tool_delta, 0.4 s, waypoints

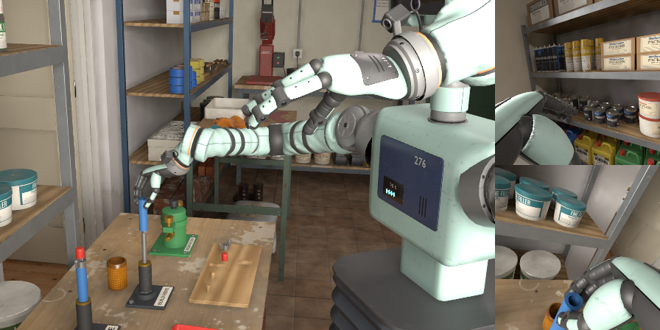R -238 463 1211, -30 91 -29, -74 -2 68, 13, tips 13 25 105, 20 51 105, 5 52 105. L 40 109 523, -67 68 31, 63 29 72, 81, tips 13 10 103, 18 -89 104, 3 -89 105. Base. Camera 719, 1 29 96, 100 -3 0

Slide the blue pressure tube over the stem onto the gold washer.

R478498549499500500487t500511497i499495498m500494498 L500500500
